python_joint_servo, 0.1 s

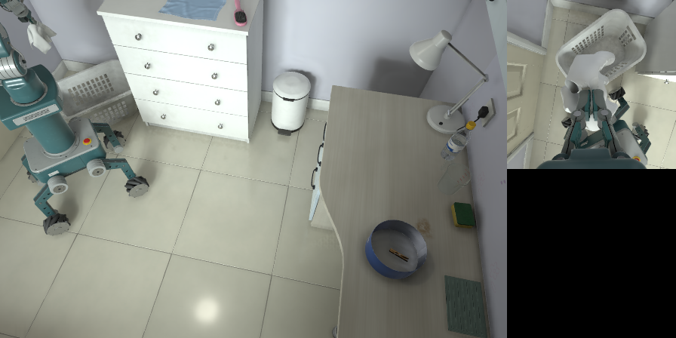R joints -74 17 127 153 -10 38, 168 448 892, 20 40 -90, 88 -48 -2, 2. Base. Camera 295 -1592 2079, 28 46 -84, 86 -51 0
arm.servo_j([-1.286, 0.304, 2.225, 2.665, -0.176, 0.668])
arm.gripper.move(0.002)
base.move(0.000, 0.000, 0.000)

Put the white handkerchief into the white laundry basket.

arm.servo_j([-1.267, 0.466, 2.158, 2.661, -0.081, 0.657])
arm.gripper.move(0.000)
